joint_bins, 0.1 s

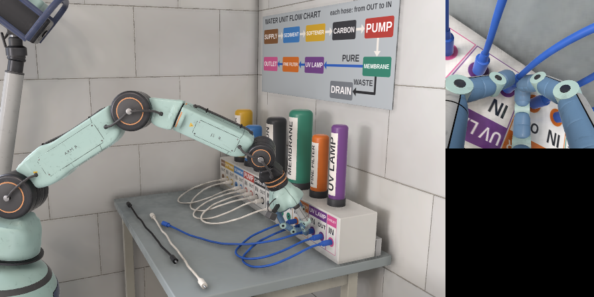R joints 24 39 65 16 38 -126, 666 -274 56, 46 -10 -88, -2 99 -12, 2, tips 0 -14 144, 3 3 143, -6 7 145. Torso joints 128. Base. Camera 4 -1270 523, 39 90 -20, 92 -39 0

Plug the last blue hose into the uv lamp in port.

128 128 128 128 128 128 46 128 126 130 130 129 132 125 130 132 128 128 128 128
